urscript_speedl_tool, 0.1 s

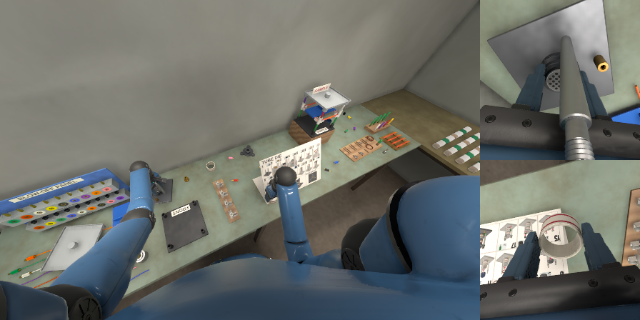R 161 725 314, -1 100 9, -92 3 -39, 57. L -481 851 413, -5 100 2, -33 0 -94, 40. Base. Camera 902, 0 81 59, 100 0 0

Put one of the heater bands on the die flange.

speedl(in_tool([0.000, 0.000, 0.000, 0.00, 0.00, 0.00]), a=5) # right
rq_move(132) # right
speedl(in_tool([-0.002, 0.004, -0.057, 0.00, 0.00, 0.00]), a=5) # left
rq_move(145) # left
set_base([0.000, 0.000, 0.00])
